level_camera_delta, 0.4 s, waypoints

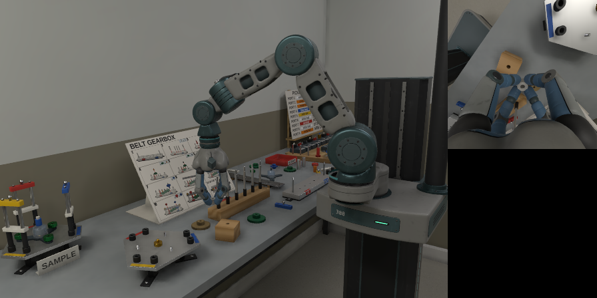R -47 368 991, 1 100 0, -76 0 65, 16, tips 0 -17 157, 18 0 157, 0 18 157, -17 0 157. Base. Camera 492, -1 22 98, 100 4 0

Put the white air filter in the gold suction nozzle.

R401501393500500501486t500509496i486500493m500486493r515500492 B500500500
